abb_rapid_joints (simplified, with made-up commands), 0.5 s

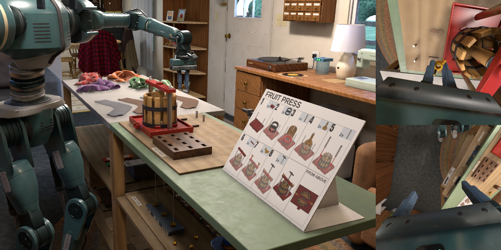R joints -23 135 52 99 -46 99 -138, 381 -249 520, 0 0 -100, 0 100 0, 110. L joints 91 84 -103 99 -92 77 -29, 392 478 181, 1 0 -100, -70 -72 -1, 19. Torso joints 485. Base. Camera 1194 -1125 519, -42 86 -28, 90 44 1
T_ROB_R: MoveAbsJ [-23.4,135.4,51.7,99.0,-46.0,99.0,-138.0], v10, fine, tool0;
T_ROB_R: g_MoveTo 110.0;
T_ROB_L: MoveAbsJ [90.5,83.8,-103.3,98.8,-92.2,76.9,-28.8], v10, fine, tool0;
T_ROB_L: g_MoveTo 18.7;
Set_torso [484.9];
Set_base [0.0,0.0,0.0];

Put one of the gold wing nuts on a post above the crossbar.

T_ROB_R: MoveAbsJ [-23.3,135.4,51.5,98.9,-46.0,98.9,-138.1], v10, fine, tool0;
T_ROB_L: MoveAbsJ [99.0,73.9,-103.3,109.0,-88.8,84.5,-28.7], v300, fine, tool0;
T_ROB_L: g_MoveTo 0.0;
Set_base [0.2,-0.2,0.0];
